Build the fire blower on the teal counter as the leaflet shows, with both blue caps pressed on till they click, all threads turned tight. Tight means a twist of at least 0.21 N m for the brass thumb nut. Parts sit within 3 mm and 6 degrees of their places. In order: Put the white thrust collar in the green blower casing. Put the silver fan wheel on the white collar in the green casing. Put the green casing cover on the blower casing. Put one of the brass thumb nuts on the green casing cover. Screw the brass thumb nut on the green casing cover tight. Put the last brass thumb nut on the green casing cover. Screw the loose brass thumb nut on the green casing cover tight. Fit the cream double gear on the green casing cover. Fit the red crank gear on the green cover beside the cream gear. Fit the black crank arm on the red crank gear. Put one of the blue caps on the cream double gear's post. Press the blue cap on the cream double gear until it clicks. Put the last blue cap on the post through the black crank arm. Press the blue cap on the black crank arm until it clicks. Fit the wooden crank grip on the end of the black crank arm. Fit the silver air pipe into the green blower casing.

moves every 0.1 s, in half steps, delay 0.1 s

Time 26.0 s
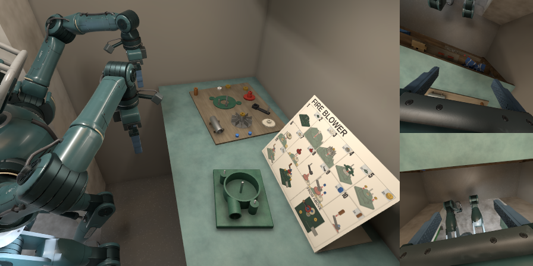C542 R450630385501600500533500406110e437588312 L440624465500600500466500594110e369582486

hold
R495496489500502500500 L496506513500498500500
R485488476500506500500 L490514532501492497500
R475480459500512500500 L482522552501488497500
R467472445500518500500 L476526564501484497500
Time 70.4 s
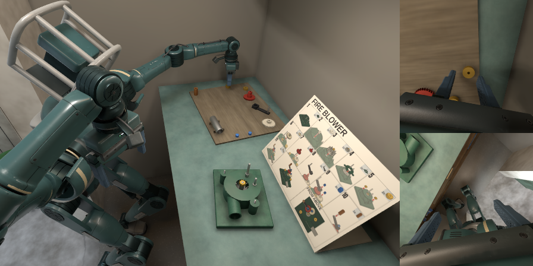C542 R455613343500600500448500415110e412590289 L541676548500600501502499600045e471625522

L500538509
L500534504500500500500
L500520500
hold
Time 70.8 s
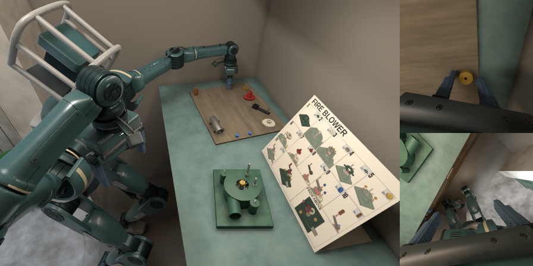C542 R455613343500600500448500415110e412590289 L541683550500600500502500600045e471628522

hold
hold
L500500500500500500460
L500500500500500500460
L500500500500500500460
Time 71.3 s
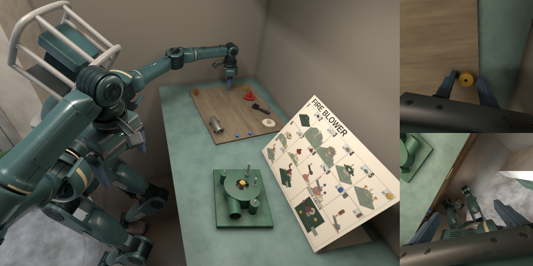C542 R455613343500600500448500415110e412590289 L541684550500600500502500600040e471628522

L500500500500500500465
hold
hold
L499492498
L500478496
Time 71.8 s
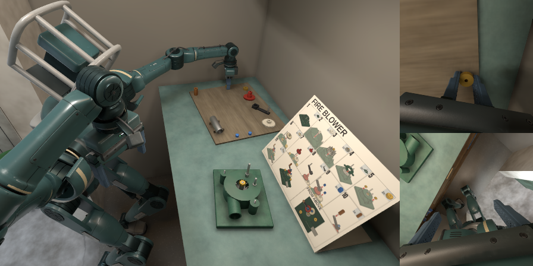C542 R455613343500600500448500415110e412590289 L541684550500600500502500600027e471628522

L498472479500494500500
L494478454500486500500
L489484425500480500500e466486526
L487484399500474500500
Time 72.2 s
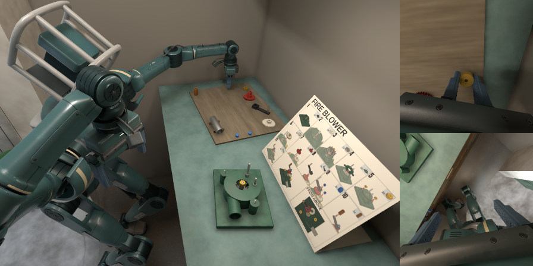C542 R455613343500600500448500415110e412590289 L541680547500600500499500600027e468627524

L485484382498468501500
L485484378498466501500
L483482374498466501500
L484482371498466501500e509482491
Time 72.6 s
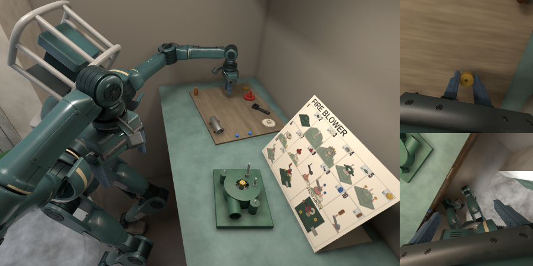C542 R455613343500600500448500415110e412590289 L538677522501600500476500597027e463625528

L484482371499466503500
L484482373499464503500
L484482373498464501500
L484484373500466500500
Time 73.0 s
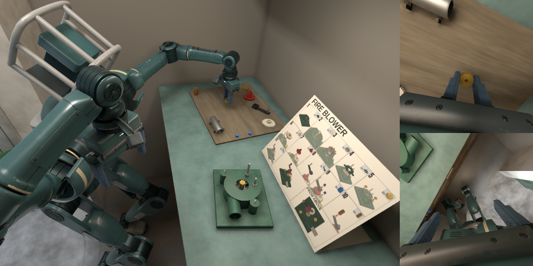C542 R455613343500600500448500415110e412590289 L535673498500600500456500590027e466621525

L484484373500466500500e541472457
L484484373498464501500
L484482373498464501500
L484484373500466500500
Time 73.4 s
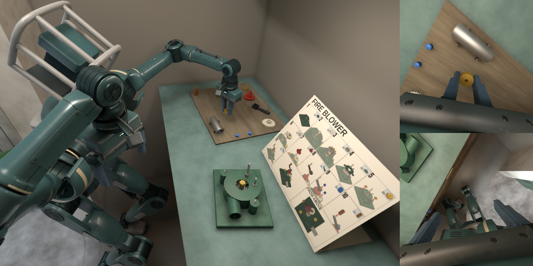C542 R455613343500600500448500415110e412590289 L532669468501600500432500573027e475616516

L484482373500466500500e544470428
L484482376500464500500e540468421
L485482375500464500500e537470414
L485484375500466500500e534476408
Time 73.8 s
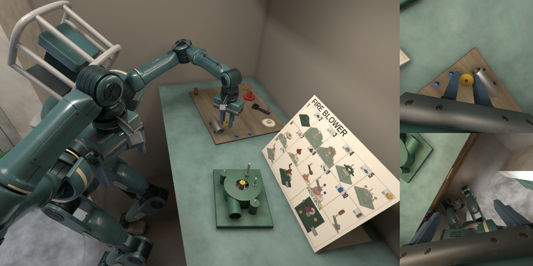C542 R455613343500600500448500415110e412590289 L529665441500600501416500554027e484610501

L484482373499466498500e529476402
L484484373497466499500e522480399
L484482373498464501500e517484393
L485484375500464500500e510488387
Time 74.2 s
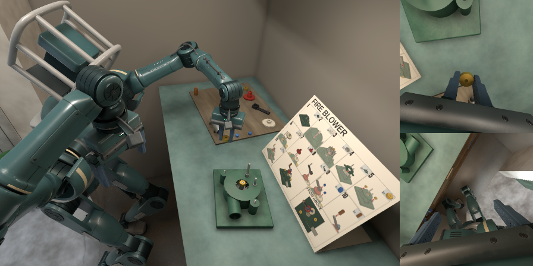C542 R455613343500600500448500415110e412590289 L526662414500600501405500531027e491605480

L485486382500468500500e502492389
L487492396499472498500e496498403
L492504423499480498500e495504428
L496522457499488498500
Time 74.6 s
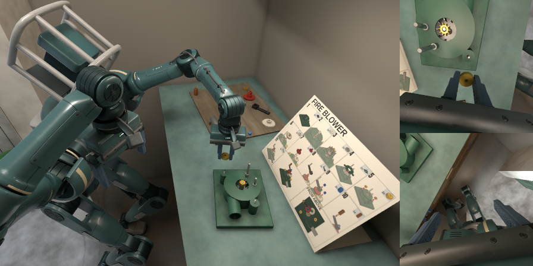C542 R455613343500600500447500415110e412590289 L523659389500600501400500508027e492604456

L499528485
hold
hold
hold
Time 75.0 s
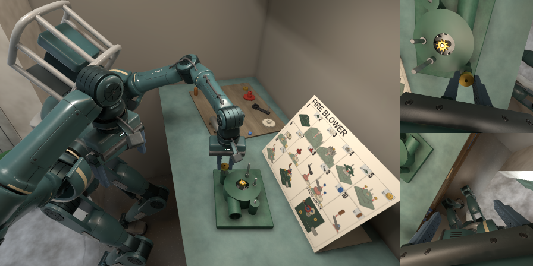C542 R455613343500600500448500415110e412590289 L522663383501600501400501502027e492606451

hold
hold
L501500502
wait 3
L502504499
L503506496
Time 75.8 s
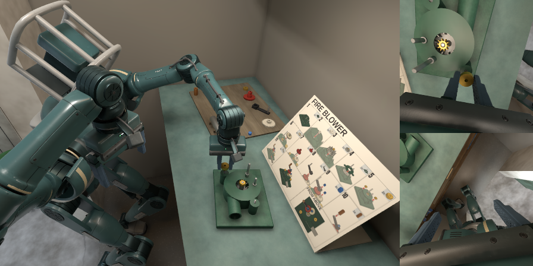C542 R455613343500600500448500415110e412590289 L522663383501600501400501503027e492606452

L503506496
L502506499
L500508500
L500510500
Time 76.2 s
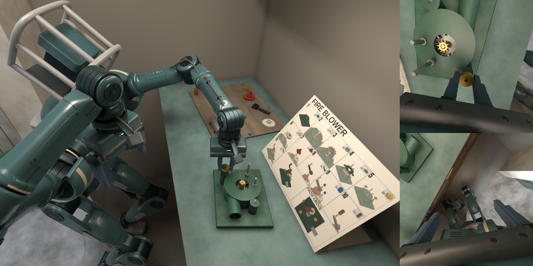C542 R455613343500600500448500415110e412590289 L523665383501600501400501503027e492606451

L500510500
L500512500
L501514502
L501510502
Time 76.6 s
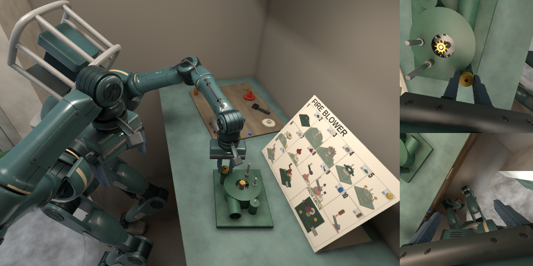C542 R455613343500600500448500415110e412590289 L523667383501600501400501503027e492608451

hold
hold
hold
L503502501500548500500
L503502501500596500500e504512500
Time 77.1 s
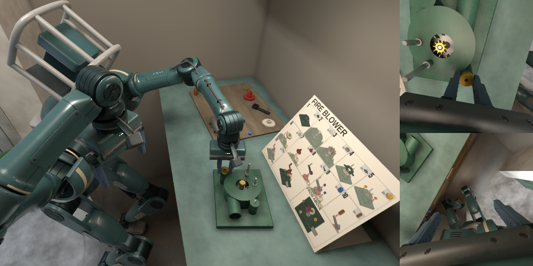C542 R455613343500600500448500415110e412590289 L522668383500600500400500503027e493608451

L503502501500618500500
L504500503501622502500e505516502
L504500503499622503500
L504500503498620501500e505512502
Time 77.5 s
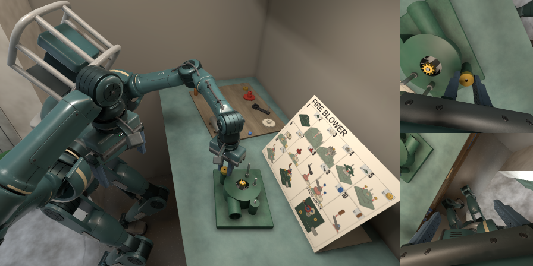C542 R455613343500600500448500415110e412590289 L523668383500600501430500572027e494611452

L504500503500620500500
L504500503499622498500
L504500503499622498500e504510503
L504500503499620498500
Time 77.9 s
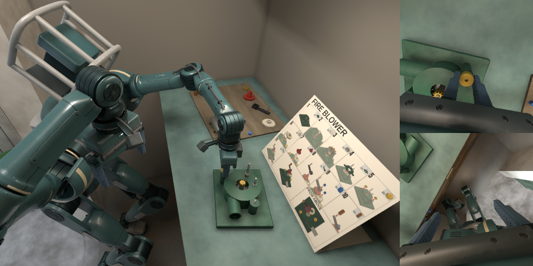C542 R455613343500600500448500415110e412590289 L523668383500600500511500599027e495614452

L504500503500620500500
L504500503500622500500e502508504
L504500503499622498500
L504500503499620498500
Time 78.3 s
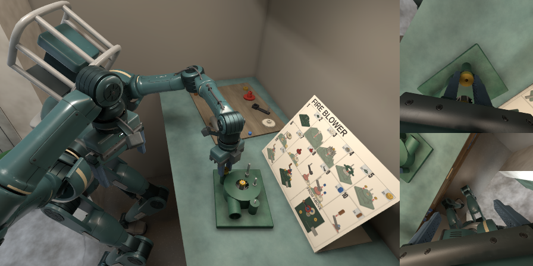C542 R455613343500600500448500415110e412590289 L522668383500600500576500564027e495616452

L505500504500620500500e502508504
L505500504500622500500
L505500504499622498500
L505500504499620498500e503506501
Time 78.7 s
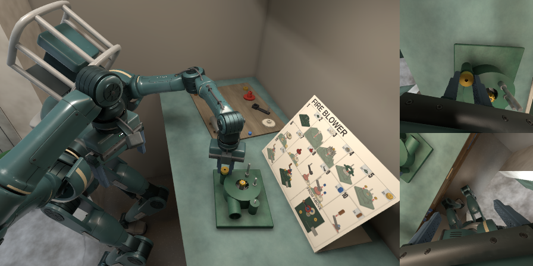C542 R454613343500600500448500415110e412590289 L522668382500600500596500472027e496618453

L505500504499620498500
L505500504499620498500
L505500502499622498500e500502500
L505500502499622498500
